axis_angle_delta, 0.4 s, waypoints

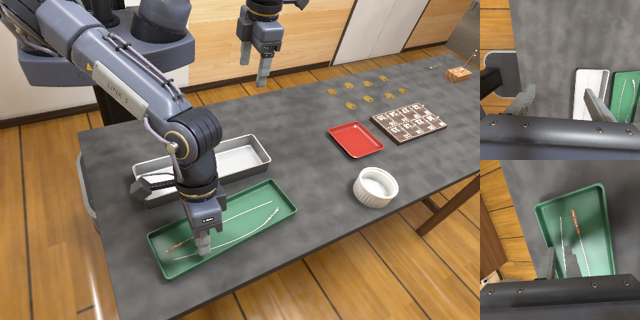R 723 14 32, 31 -3 -95, -94 10 -31, 14. L 451 242 191, 0 0 -100, 100 -8 0, 80. Camera 952 -94 551, -55 38 -74, 45 88 12

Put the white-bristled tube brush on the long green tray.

right position: -2.4 -1.5 7.5; rotation: 0.17 0.99 0.00 4.4; gripper: 5.5
left position: 0.0 0.0 0.0
